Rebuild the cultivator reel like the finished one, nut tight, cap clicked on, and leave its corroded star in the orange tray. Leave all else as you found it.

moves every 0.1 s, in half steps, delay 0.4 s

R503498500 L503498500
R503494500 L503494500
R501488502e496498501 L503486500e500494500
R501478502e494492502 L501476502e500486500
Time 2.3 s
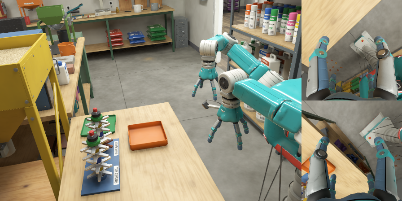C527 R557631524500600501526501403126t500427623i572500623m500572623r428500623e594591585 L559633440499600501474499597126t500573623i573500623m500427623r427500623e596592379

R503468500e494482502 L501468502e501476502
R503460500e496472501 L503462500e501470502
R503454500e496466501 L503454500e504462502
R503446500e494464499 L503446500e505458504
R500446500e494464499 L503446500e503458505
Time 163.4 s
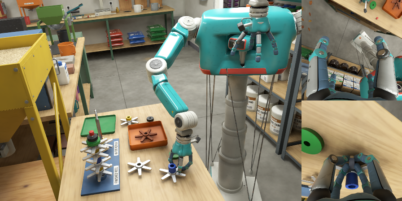C527 R516680453485598489488487402016t500486622i514500622m500516622r484500622e499597520 L587569474499600500402499518126t500573623i573500623m500427623r427500623e657532484

Rt500513492i480500488m500477486r522500486
R501496502498500501500t500515491i478500486m500475484r525500484
Rt500517489i475500483m500472480r527500481
hold
Ri476500484r527500481
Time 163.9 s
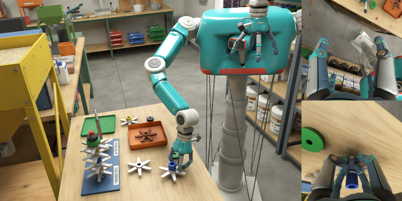C527 R516678453482598487488484402016t500486622i514500621m500516622r484500622e498596520 L587569474499600500402499518126t500573623i573500623m500427623r427500623e657532484

Rm499473481
R501492502
R500476503502500499500
R495458503e483472500
R484448512502500499500
R469448519
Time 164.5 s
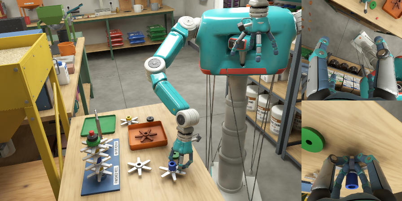C527 R516678453482597486488484402015t500487621i514500621m500515622r485500622e498596520 L587569474499600500402499518126t500573623i573500623m500427623r427500623e657532484

R452444529
R441436537
R434432542
R431430544
R428428544
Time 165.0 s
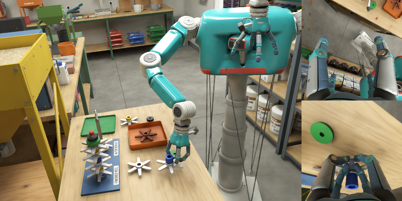C527 R513669455483598488488485402015t500487621i514500621m500515622r485500622e491590522 L587569473499600500402499518126t500573623i573500623m500427623r427500623e657532484

R428430544502500499500t500516490i476501484m499472481r527501481
R431430544i476501484m499472481r527501481
R431430544i476501484m499472481r527501481e465446557
R430428543500502500500m499472481r527501481
R428428544m499472481r527501481
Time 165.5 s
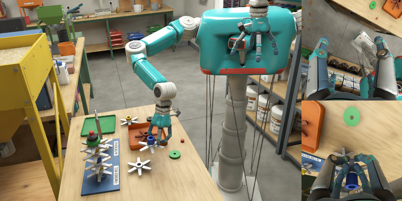C527 R495652465483598487488485402015t500487621i514500621m500515622r485500622e476578536 L587569474499600500402499518126t500573623i573500623m500427623r427500623e657532484

R431430544i476501485m499472481r527501481
R431430544500500500500i476501485m499472481r527501481
R430430543i476501484m498472480r527501481
R430436543i476501484m498472480r527501481
R426450545i476501485m498472481r527501481
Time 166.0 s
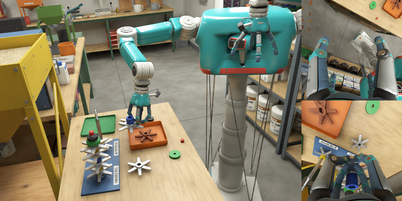C527 R475633476484598488487486402015t500487621i514500621m500515622r485500622e466564551 L587569474499600500402499518126t500573623i573500623m500427623r427500623e657531484

R423468547i476501485m498472481r527501481
R423492547i476501485m498472481r527501481
R426508545i476501484m498472480r527501480
R441514535500502500500i476501484m498472480r527501480
R459512525i476501484m498472480r527501481
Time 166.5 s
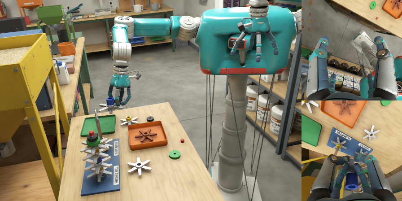C527 R456617488484598488487486402015t500487621i514500621m500515622r485500622e463554566 L587569474499600500402499518126t500573623i573500623m500427623r427500623e657531484

R480504514500500500500i476501484m498472480r527501481
R495498506i476501484m498472480r527501481
Ri476501484m498472480r527501481
Ri477501485m498472481r527501481
Ri477501485m498472481r527501481
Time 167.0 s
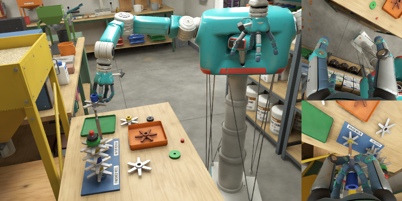C527 R439619497484598489486486402015t500487621i514500621m500515622r485500622e463552573 L587569474499600500402499518126t500573623i573500623m500427623r427500623e657531484

Ri476501485m498472480r527501481
Ri476501485m498472480r527501481
Ri476501485m498472481r527501481
R501500502i477501485m498472481r527501481
R501510502500496500500i477501485m498472481r527501481
R498524501500494497500i476501485m498472480r527501481
R498534501i477501485m497472481r527501481
R501540502502500499500i477501485m497472481r527501481
R500546500502500499500i477501485m497472480r528501481
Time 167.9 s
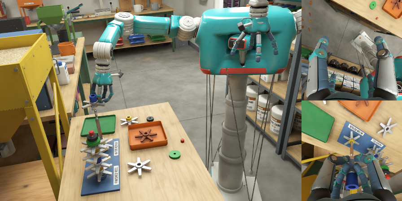C527 R438619498484598489487487402015t500487621i514500621m500515622r485500622e462553574 L587569474499600500402499518126t500573623i573500623m500427623r427500623e657531484

R498550501502500499500i477501485m497472480r528501481
R501546502i477501485m497472481r528501481e500516490
R501540502t499516491i477501485m497472481r528501481e500514486
R500546500t499516491i477501485m497472480r528501481e500522486
R501560502t499516491i477501485m497472480r527501481e500530486
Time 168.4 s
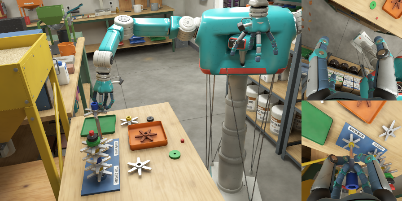C527 R438630498487599490489488401015t500487621i514500621m500515622r485500622e462557571 L587569474499600500402499518126t500573623i573500623m500427623r427500623e657531484

R501570502t499516490i477501485m497472480r527501481e500536483
R500574500t499516490i477501485m497472480r527501481e502542479
R500570500t499516490i477501485m497472480r527501481e504538482
R500558500t499516490i477501485m497472480r527501481
R500540500t499516490i477501485m497472480r527501481
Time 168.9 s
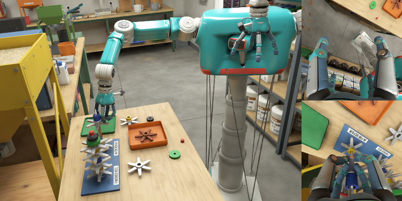C527 R438644498487599490489489401015t500487621i514500621m500515622r485500622e462563568 L587569474499600500402499518126t500573623i573500623m500427623r427500623e657532484

R501526502t499516490i477501485m497472480r527501481
R501510502t499516490i477502485m497472480r527501481
Rt499516490i477502485m497472480r527501481
Rt499516490i477502485m497473480r527501481
Rt499516490i477502485m497473480r527501481
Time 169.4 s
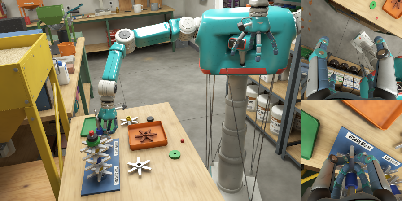C527 R438662498487599490489489401015t500487621i514500621m500515622r485500622e463572563 L587569474499600500402499518126t500573623i573500623m500427623r427500623e657531484

Rt499516490i477502485m497473480r527501481
Rt499516490i477502485m497473481r527501481
Rt499516490i477502485m497473481r527501481
Rt499516490i477502485m497473481r527501481
Rt499512493i482501490m498478487r521501487
Rt500504498i494500497m499492496r508500496
Rt500499500i501500500m500501500r499500500
Rt500498500i502500500m500502500r498500500
Rt500497500i502500500m500502500r497500500
Ri502500500m500502500
hold
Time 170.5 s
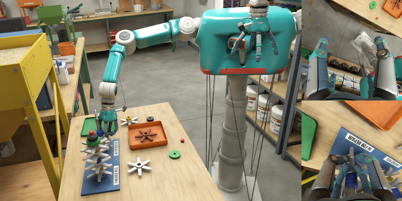C527 R438663498487599490489489401017t500486622i515500622m500516622r484500622e463573563 L587569474499600500402499518126t500573623i573500623m500427623r427500623e657531484

Rr498500500
Rm500502500
hold
Rr497500501
Rm500502500
Rm500503500
Rt500497500i503500500m500505501r495500501
R507488507t500496501i504500501m500507502r492500502
R515476514t500495501i504500501m500508502r491500502
R520460518i503500501m500503502r496500502
R522452521i503500501m500500501r500500501
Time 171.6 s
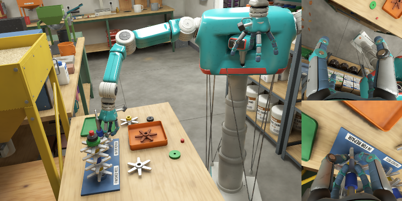C527 R438663498487599490489489401023t500482622i518500622m500519621r482500621e463573563 L587569474499600500402499518126t500573623i573500623m500427623r427500623e657531484

R526458530r502500500
R527476542t500499500
R529498558
R531512571
R536520585500502500500
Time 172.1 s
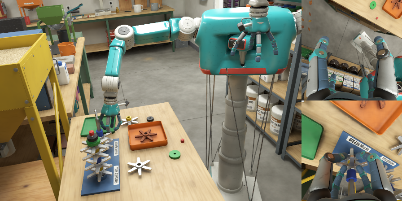C527 R442656501487599490489488401035t500477623i522500623m500525623r474500624e462567568 L587569474499600500402499518126t500573623i573500623m500427623r427500623e657531484

R540524594
R542526598
R543526599500500500500
R543526599501502502500
R541526599
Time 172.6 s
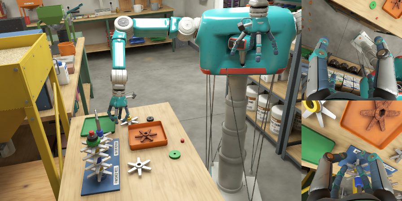C527 R450656518487599490488488401035t500476623i524500623m500524623r476500623e462558580 L587569474499600500402499518126t500573623i573500623m500427623r427500623e657532484

R540526594
R538524588498500501500
R529516568
R521510547
R509504523500502500500
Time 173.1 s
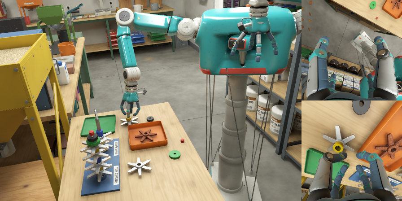C527 R462663544486599490487488402035t500476623i524500623m500524623r476500623e464550590 L587569474499600500402499518126t500573623i573500623m500427623r427500623e657532484

R503500508
hold
hold
hold
R496520498
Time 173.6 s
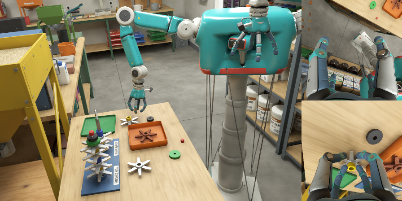C527 R469668560486598490487488402035t500476623i524500623m500524623r476500623e464548593 L587569474499600500402499518126t500573623i573500623m500427623r427500623e657532484

R492542496500498500500
R492550496
R493542497
R497524500
R500506500
hold
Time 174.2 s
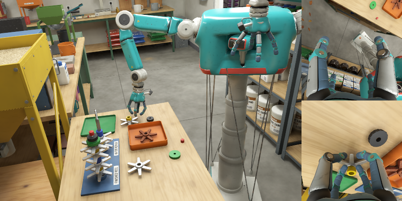C527 R468674559486598490487488402035t500476623i524500623m500524623r476500623e463553592 L587569474499600500402499518126t500573623i573500623m500427623r427500623e657531484

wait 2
R496496498
R491496494
R490498493
R491498494500502500500t500503501i495500500m500495500r505500500
R495500496t500510500m500494500
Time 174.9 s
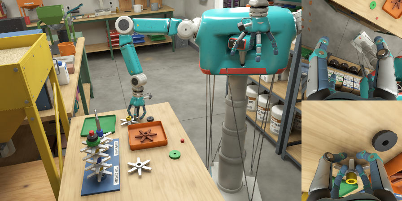C527 R467678559486598490487488402035t500476623i524500623m500524623r476500623e462559591 L587569474499600500402499518126t500573623i573500623m500427623r427500623e657531484

R497504500t500505500i494500500r505500500
R500506500t500506500i494500500m500494500r505500500
R500506500t500503500i495500500m500495500r505500500
Rt500507497i490500495m500490495r510500496
Rt500514492i480500488m500480488r520500489
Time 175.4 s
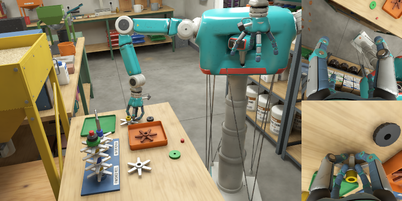C527 R465679557486598490486488402024t500482623i520500623m500520623r480500623e462559590 L587569474499600500402499518126t500573623i573500623m500427623r427500623e657531484

R500500503498500504500t500516490i477500485m500476484r524500485
R501494502495500506500t500511493i484500490m500482489r518500489
R501488502495500506500t500509495i487500493m500484491r516500491
R500482500t500510494i485500492m500483490r518500490
Rt500512493i483500490m500481488r520500488
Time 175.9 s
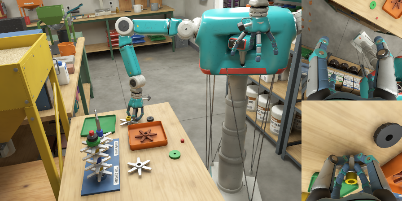C527 R465680557485598490486488402016t500486622i514500622m500516622r484500623e462560590 L587569474499600500402499518126t500573623i573500623m500427623r427500623e657532484

R501492502m500480488
R501496502t500514492i480500488m500477486r523500486
Rt500516490i477500485m500474483r526500483
Rt500518489i475500483m500472481r528500480
Rm499472480
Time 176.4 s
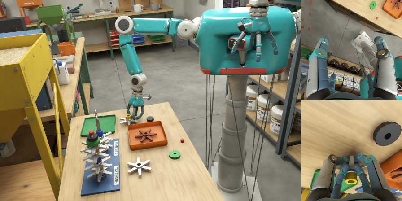C527 R465678557482597487487484402016t500486622i514500622m500516622r484500622e462559591 L587569474499600500402499518126t500573623i573500623m500427623r427500623e657531484

Rm499472480
hold
R501494502
R500476500
R497454495500500497500
R492440481502500496500
R486436466
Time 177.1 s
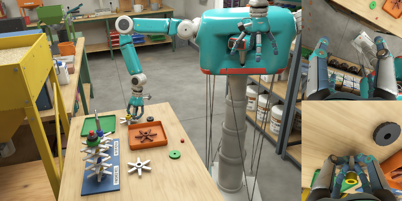C527 R465678557482598487487485402015t500487622i514500621m500515622r484500622e462559591 L587569474499600500402499518126t500573623i573500623m500427623r427500623e657531484

R480428451
R473418441
R471412435i476501484m499472480
R470412433502500499500i476501484m499472480
R470412433i476501484m499472480r529501479
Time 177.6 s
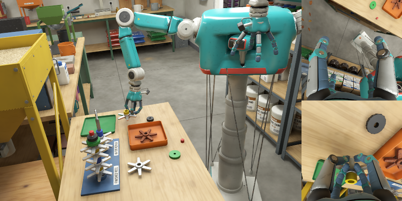C527 R463667553484598488487486402015t500487622i514500621m500515622r484500622e464549592 L587569474499600500402499518126t500573623i573500623m500427623r427500623e657531484

R472414434499500498500i476501484m499472480r529501479
R471412435499500498500m498472480r529501479
R471412435i476501485m498472480r529501479
R471414435i476501485m498472480r529501479
R471418435i476501485m498472480r529501479
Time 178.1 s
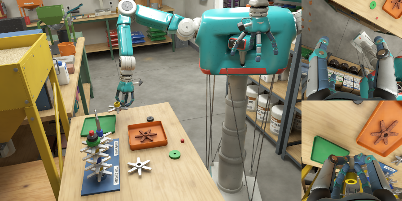C527 R455645536484598489487487402015t500487622i514500621m500515622r484500622e467540593 L587569474499600500402499518126t500573623i573500623m500427623r427500623e657531484

R473432438500500500500i476501485m498472480r529501479
R473448441i476501485m498472480r529501479
R472476439500500500500i476501485m498472480r529501479e486538449
R469500436i476501485m498472480r529501479e488542438
R475512444i477501485m498472480r529501479
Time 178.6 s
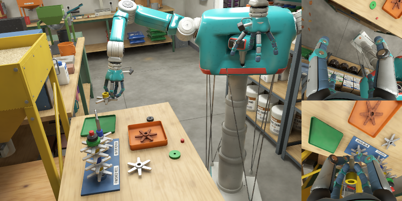C527 R447624519485598489487487402015t500487622i514500621m500515622r484500622e466542590 L587569474499600500402499518126t500573623i573500623m500427623r427500623e657531484

R482516461i477501485m498472480r529501479
R492508481i477501485m498472480r529501479
Ri477501485m498472480r529501479
R500496503i477501485m498472480r529501479
Rt499517489i477501486m498472480r529501479
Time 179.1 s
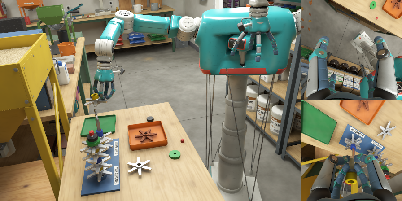C527 R439618500485598490487488402015t500487622i514500621m500515622r484500622e463552576 L587569473499600500402499518126t500573623i573500623m500427623r427500623e657532484

Rt499517489i477501486m498472480r529501479
Ri477501486m498472480r529501479
R501496502i477502486m497472480r529501479
Ri477502486m497472480r529501479
Ri477502486m497472480r529501479
R500506503498496501500i477502486m497472480r529501479
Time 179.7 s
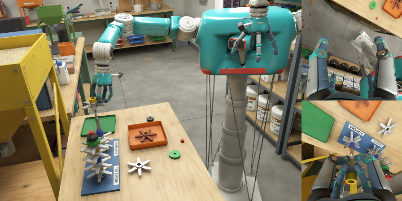C527 R438619498485598489487487402015t500487621i514500621m500515622r484500622e462554573 L587569474499600500402499518126t500573623i573500623m500427623r427500623e657532484

R500516503497492502500i477502486m497472480r529502478
R500526503498494501500t499517490i477502486m497472480r529502478
R498532501t499517490i477502486m497472480r529502478
R500544500502500499500i477502486m497472479r529502478
R500552500t499517489i477502486m497472479r529502478
R501546502t499517489i477502486m497472479r529502478
R500538503500500500500t499517489i477502486m497472479r529502478
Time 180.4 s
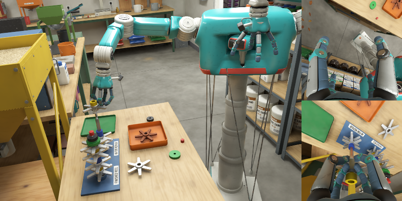C527 R438624498485598488490486401015t500487621i514500621m500515622r484500622e462555574 L587569474499600500402499518126t500573623i573500623m500427623r427500623e657532484

R500540503i478502486m497472479r529502478
R501548502t499517490i478502487m497472480r529502479
R500550500t499517490i478502487m497472480r529502479
R500546500t499517490i478502487m497472480r529502479
R501534502t499517489i478502486m497472479r529502478
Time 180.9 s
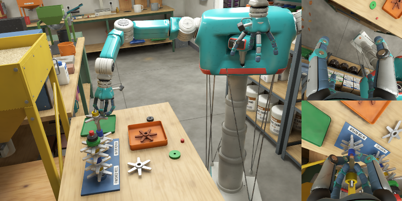C527 R437637498485598489490487401015t500487621i514500621m500515622r484500622e462560571 L587569474499600500402499518126t500573623i573500623m500427623r427500623e657532484

R501522502t499517489i478502486m497472479r529502478
R501510502t499517490i478502487m497472480r529502479
Rt499517490i478502487m497472480r529502479
Rt499517490i478502487m497472480r529502479
Rt499517490i478502487m497472480r529502478
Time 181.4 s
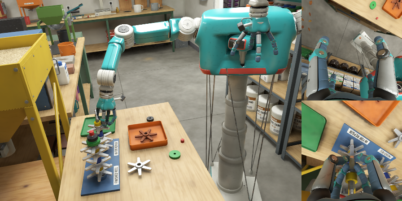C527 R437649498485598489490487401015t500487622i514500621m500515622r484500622e462567569 L587569474499600500402499518126t500573623i573500623m500427623r427500623e657532484

Rt499517489i478502487m497472479r529502478
Rt499517489i478502487m497472479r529502478
Rt499517489i478502487m497472479r529502478
Rt499517489i478502487m497472479r529502478
R501498502t499513493i483502491m498477486r523502485
Rt500504498i494501497m499492496r509501496
Rt500499500i501500500m500501500r499500500
Rt500498500i502500500m500502500r498500500
Rt500497500i503500500m500503500r497500500
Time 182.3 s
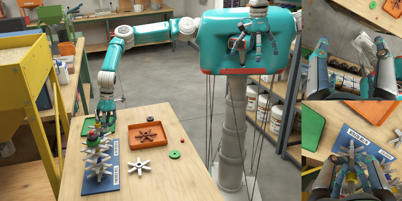C527 R437650498485598489490487401015t500487622i514500622m500515622r484500622e462568568 L587569474499600500402499518126t500573623i573500623m500427623r427500623e657532484

Rm500503500r497500500
Rt500498500i502500500r497500500
hold
Rm500502500
Rr497500501
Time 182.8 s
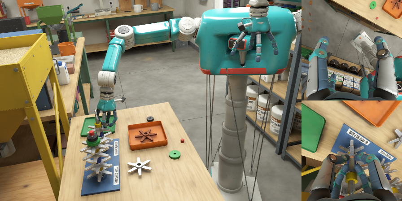C527 R438650498485598489490487401022t500483622i517500622m500518622r482500622e462568568 L587569474499600500402499518126t500573623i573500623m500427623r427500623e657532484

Rm500503500
Rr496500501
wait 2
R507488507t500497500i503500500m500505501r493500501
R515476514t500496501i504500501m500506502r492500502
R520462518t500496500m500503501r497500501
R523454515t500497501i503500501m500500501r501500501
R530460504r502500500
R537474491
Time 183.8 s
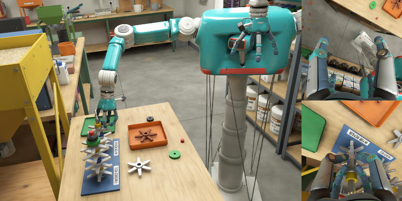C527 R439649499485598489491487401029t500480622i520500622m500523622r477500622e462567569 L587569474499600500402499518126t500573623i573500623m500427623r427500623e657532484

R544496476502502499500
R553514460e503520463
R565528449e506530449
R573536441500502500500
R575544439
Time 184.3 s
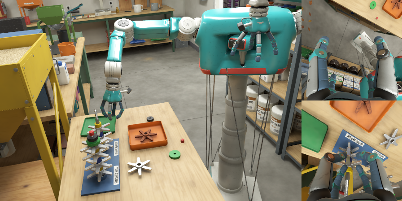C527 R446641499485598489490487401034t500476623i523500623m500524623r476500623e462561573 L587569474499600500402499518126t500573623i573500623m500427623r427500623e657532484

R572548442500502500500
R571552445500502500500
R569554446499504498500
R568554447
R561550452500502500500
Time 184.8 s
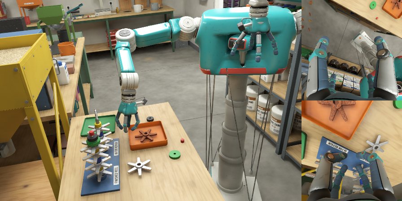C527 R465651484486598490489488401034t500476623i524500623m500524623r476500623e464570559 L587569474499600500402499518126t500573623i573500623m500427623r427500623e657531484

R549538462
R533524474
R516510488
hold
hold
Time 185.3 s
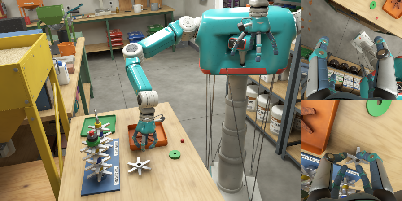C527 R481664471486599490486488402034t500476623i524500623m500524623r476500623e473584543 L587569474499600500402499518126t500573623i573500623m500427623r427500623e657531484

hold
hold
R496518498
R492540496
R495550496
R494542499e515520490
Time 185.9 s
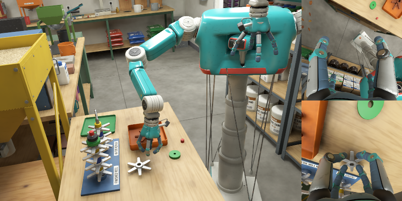C527 R486668468486598490486488402034t500476623i524500623m500524623r476500623e476588538 L587569474499600500402499518126t500573623i573500623m500427623r427500623e657531484

R497524500
hold
hold
hold
hold
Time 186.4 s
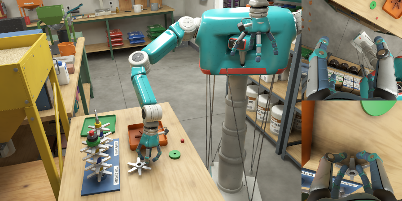C527 R484678467486599490486488402034t500476623i524500623m500524623r476500623e480593536 L587569473499600500402499518126t500573623i573500623m500427623r427500623e657532484

R496498498
R492498496
R491498494
R491498494t500505500i495500500m500495500r504500500
R496500498t500506500r505500500
R500504500t500506500i494500500m500494500r505500500
R501506502t500506500i494500500m500494500r505500500
